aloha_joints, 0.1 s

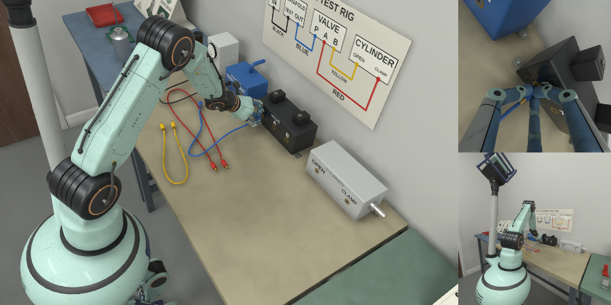R joints -29 38 106 48 -25 30, 591 268 57, 74 10 -67, 42 -84 33, 6, tips 0 -12 144, 5 3 142, -12 7 145. Torso joints 280. Base. Camera 45 -589 924, 31 61 -73, 90 -43 2
[-0.509, 0.663, 1.844, 0.830, -0.431, 0.524, 0.04, 0.000, -0.012, 0.144, 0.005, 0.003, 0.142, -0.012, 0.007, 0.145, 0.280, 0.000, 0.000, 0.000]

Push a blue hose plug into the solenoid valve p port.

[-0.509, 0.666, 1.843, 0.824, -0.434, 0.530, 0.03, 0.000, -0.013, 0.144, 0.007, 0.004, 0.142, -0.012, 0.006, 0.145, 0.280, 0.000, 0.000, 0.000]
